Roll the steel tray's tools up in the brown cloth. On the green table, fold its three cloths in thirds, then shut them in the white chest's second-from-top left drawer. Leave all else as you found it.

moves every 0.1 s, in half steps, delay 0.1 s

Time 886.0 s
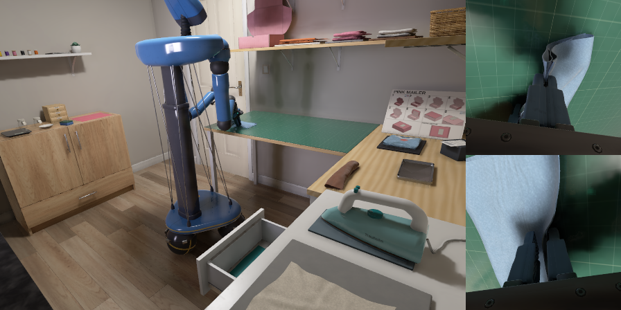C521 R506642785524593528440537429015e481613693 L483628805533594512562469572003e406613760

R515500484500502500500 L500500500
R515500484500504500500
R515500484500504500500
R517500486500504500500
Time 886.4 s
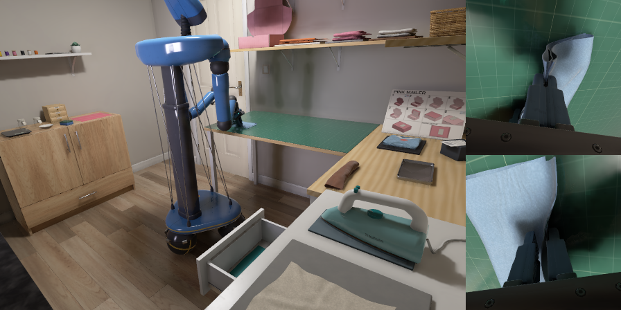C521 R510642782525593528438537431015e481613691 L483628805533594512562469572003e406613760

R517500486500504500500
R515500487
R511500491500502500500
hold
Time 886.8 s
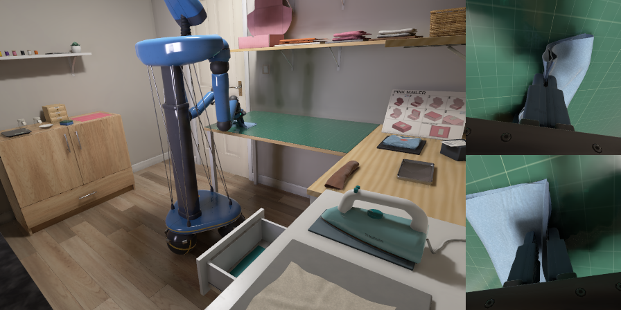C521 R513642779525593527436537432015e481613689 L483628805533594512562469572003e406613760

hold
hold
R506500492
R514500485
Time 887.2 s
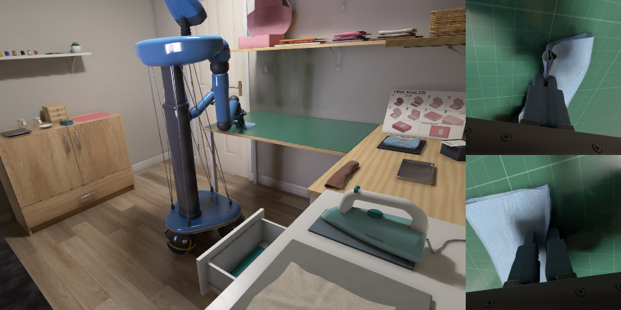C521 R514642778525593527436537433015e481613688 L483628805533594512562469572003e406613760

R517500483
R518500484
R518500484
R515500484
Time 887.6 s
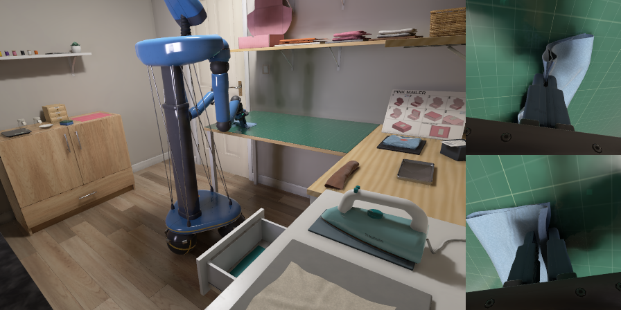C521 R517642775525593527436537433015e480613687 L483628805533594512562469572003e406613760

R508500491
hold
hold
hold
R501500502498500501500
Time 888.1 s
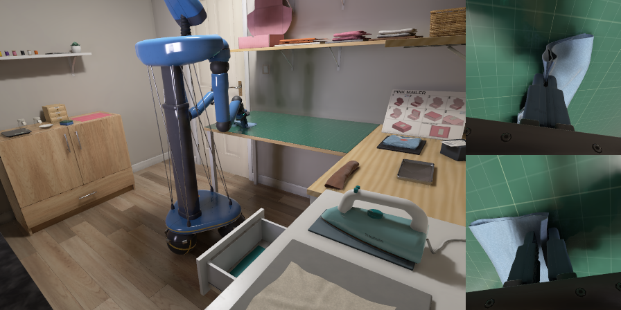C521 R519642773525593527436537433015e480613685 L483628805533594512562469572003e406613760

R504502502495500504500
R505502503492500506500
R504502505492500506500
hold
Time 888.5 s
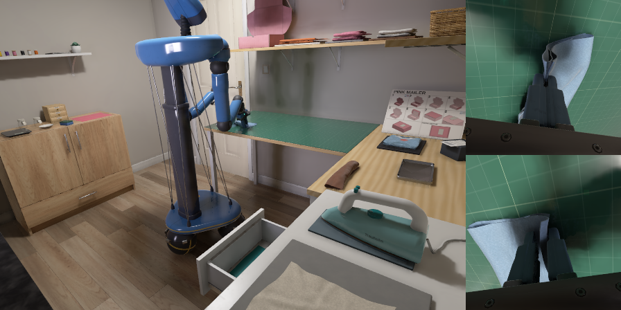C521 R520642774522595523435531431015e481613689 L483628805533594512562469572003e406613760

hold
hold
R500502500500500500485
hold
hold
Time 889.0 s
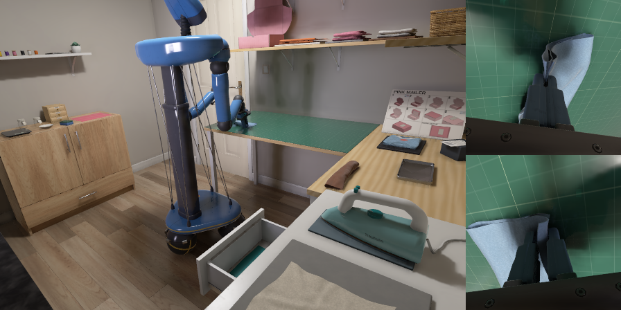C521 R520642774521595522434531431015e482613690 L483628805533594512562469572003e406613760

hold
hold
hold
hold
